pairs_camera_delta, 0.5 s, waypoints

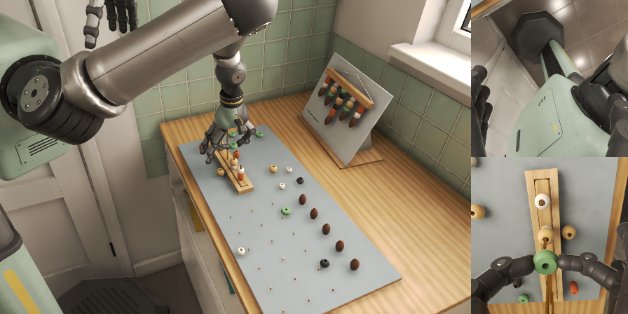R -10 -26 1014, 0 78 63, -92 25 -31, 21, tips 0 -24 128, 23 78 145, 0 15 130, -23 78 145. L -246 -242 693, -17 85 50, -12 48 -87, 126, tips 0 76 145, 23 -74 147, 0 -74 147, -23 -74 147. Camera 728, 1 -78 -63

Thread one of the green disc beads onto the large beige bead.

R: position x=+1 y=+22 z=+17 rotation rx=+0.0 ry=-0.1 rz=+0.1 grip=-15 thumb thumb_x=+0 thumb_y=+4 thumb_z=-1 index index_x=+0 index_y=+0 index_z=+0 middle middle_x=+0 middle_y=-6 middle_z=-3 ring ring_x=+0 ring_y=+0 ring_z=+0 | L: position x=+1 y=+0 z=+0
